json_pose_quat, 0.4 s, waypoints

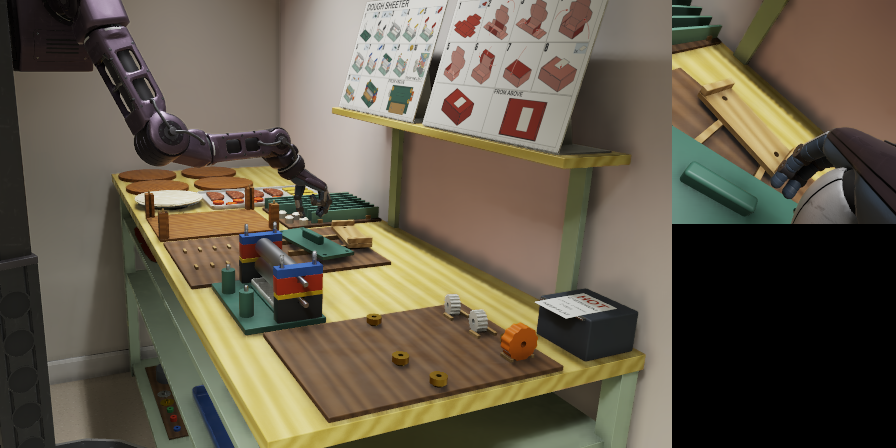R 502 -339 112, 4 2 -100, 93 -36 3, 29, tips 13 18 104, 20 60 105, 6 60 105, -8 34 55, -18 33 50. Base. Camera -498 -1431 486, 68 68 -26, 71 -70 3
{"arm": {"position": [0.502, -0.339, 0.112], "rotation": [0.003, 0.825, 0.565, 0.021], "gripper": 0.029, "thumb": [0.013, 0.018, 0.104], "index": [0.020, 0.060, 0.105], "middle": [0.006, 0.060, 0.105], "ring": [-0.008, 0.034, 0.055], "little": [-0.018, 0.033, 0.050]}, "base": [0.000, 0.000, 0.000]}

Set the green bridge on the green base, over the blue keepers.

{"arm": {"position": [0.534, -0.312, 0.068], "rotation": [-0.001, 0.778, 0.629, 0.001], "thumb": [0.012, 0.019, 0.104], "index": [0.020, 0.061, 0.105], "ring": [-0.008, 0.033, 0.056], "little": [-0.018, 0.033, 0.049]}}
